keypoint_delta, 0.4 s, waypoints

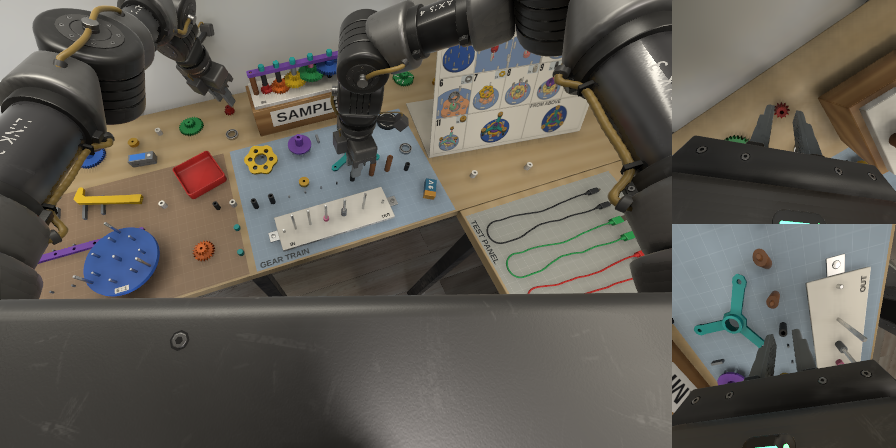R 40 574 411, 0 100 -1, 31 -1 -95, 24. L -292 580 631, 12 97 23, 89 0 -45, 28. Base. Camera 630, 0 91 42, 100 0 0

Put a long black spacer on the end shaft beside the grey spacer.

R500500500 L500503501500501499501500500
